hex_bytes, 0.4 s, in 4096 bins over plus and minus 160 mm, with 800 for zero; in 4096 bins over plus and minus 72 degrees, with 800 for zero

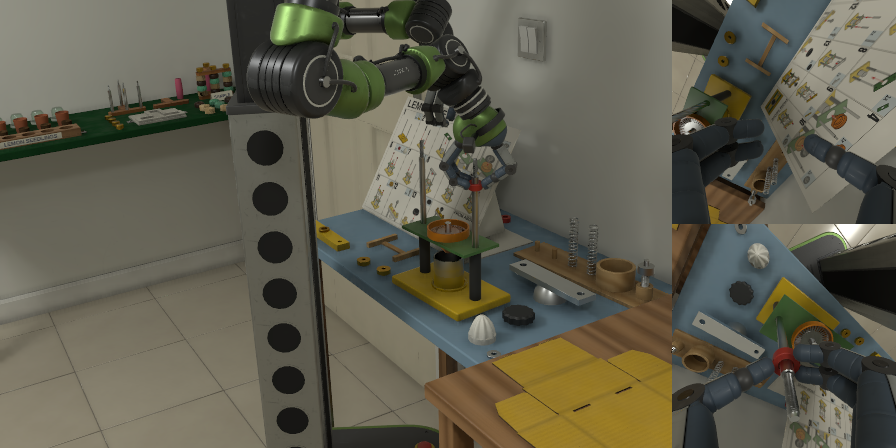R 217 491 1375, -3 99 14, -95 -8 30, 17, tips 0 -17 129, 12 17 130, -12 17 130. L 200 451 1669, 0 100 0, 52 0 85, 36, tips 0 27 130, 12 -26 130, -12 -26 130. Base. Camera 732, -2 37 93, 100 7 0

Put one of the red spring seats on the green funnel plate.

80980987776B66D7F8FD8800800800800800800800800800800800800800800800B70800800800800800800800800800800800800
